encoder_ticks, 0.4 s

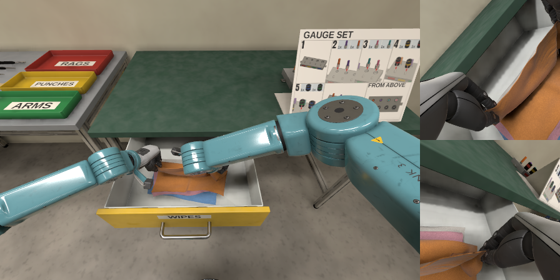R joints 90 0 -115 85 54 -92 139, 499 -32 777, 3 -1 -100, 72 -70 3, 0, tips 13 46 124, 22 51 126, 4 46 122. L joints 46 48 -62 113 23 -59 50, 505 186 776, 8 -2 -100, -96 26 -8, 0, tips 13 -44 124, 23 -50 126, 3 -47 124. Torso joints 258. Base. Head 0 49. Camera 166 0 1310, 66 0 -75, 0 -100 0
3072,2053,736,3020,2663,1000,3634,0,13,46,124,22,51,126,4,46,122,2568,2598,1342,3333,2304,1379,2619,0,13,-44,124,23,-50,126,3,-47,124,258,0,0,2048,2048,2602

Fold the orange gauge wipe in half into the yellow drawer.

2990,2027,799,2944,2672,910,3710,0,19,73,110,19,29,115,5,41,120,2545,2600,1334,3328,2293,1397,2621,0,18,-70,110,18,-29,115,5,-40,119,259,0,0,2048,2049,2602
